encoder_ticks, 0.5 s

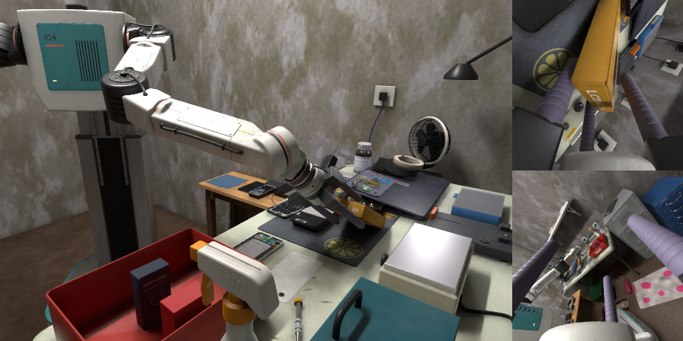R joints 123 109 59 103 -1 -62 118, 544 -477 387, 65 75 -7, 75 -66 -8, 116. L joints 69 -8 -88 68 78 -51 7, 588 721 80, -14 75 -64, -49 51 70, 68. Torso joints 738. Camera 1222 437 396, -95 10 -31, 11 99 1
3449,3292,2723,3223,2040,1341,3394,116,2837,1957,1048,2820,2935,1467,2129,68,738

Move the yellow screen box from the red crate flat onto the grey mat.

3448,3292,2723,3223,2040,1341,3394,116,2801,1960,1023,2736,2920,1422,2243,68,738
